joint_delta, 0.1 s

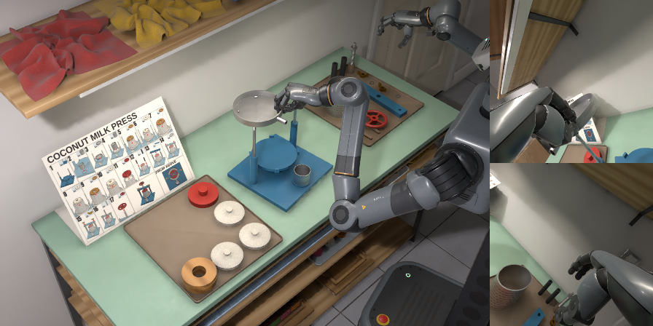R joints -14 62 34 137 58 -70 27, 489 -403 1067, 35 0 -94, 94 0 35, 66, tips 17 5 123, 27 88 125, 6 88 125, -13 40 66. L joints 38 24 -28 124 -16 -103 49, 589 166 1094, 50 19 -85, -80 -29 -53, 0, tips 17 -41 122, 24 -54 124, 6 -54 124, -14 -43 57. Torso joints 589. Base. Camera -81 1382 2236, 39 -59 -70, -83 -55 0

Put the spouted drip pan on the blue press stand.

R499499500501500500500501t500499500i500500500m500500500r500500500 L510464418487436470545500t505473486i499518491m500516490r500500500 B500500500
